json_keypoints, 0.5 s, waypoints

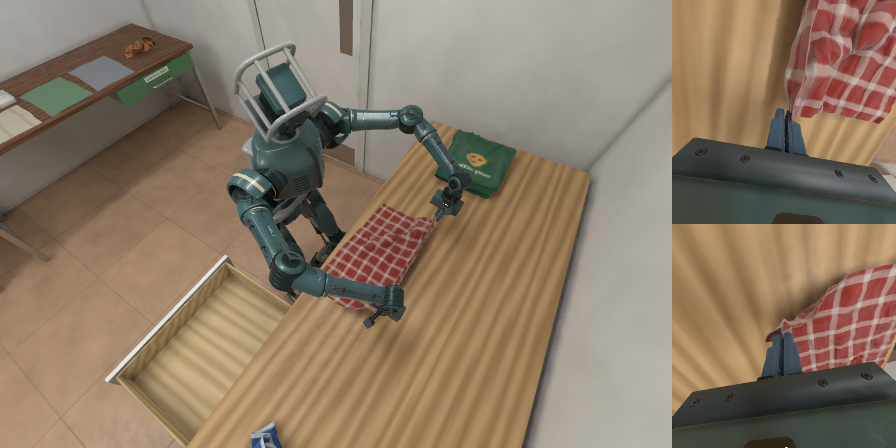R 553 -226 881, -14 14 -98, -99 0 14, 3. L 562 231 883, -12 -12 -99, -99 1 12, 2. Base. Camera 646 -590 1902, -34 46 -82, 84 55 -4
{"right": {"points": [569.3, -242.6, 998.5, 563.9, -225.8, 879.3, 541.4, -225.8, 882.5]}, "left": {"points": [575.6, 245.1, 1001.4, 550.7, 231.1, 884.4, 572.6, 230.9, 881.8]}, "base": [0.0, 0.0, 0.000]}

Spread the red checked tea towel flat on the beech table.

{"right": {"points": [594.0, -241.9, 964.9, 602.0, -226.2, 845.5, 577.2, -226.2, 846.4]}, "left": {"points": [600.7, 244.0, 967.7, 588.6, 230.9, 848.6, 610.1, 230.8, 848.3]}, "base": [-0.1, 0.2, 0.001]}
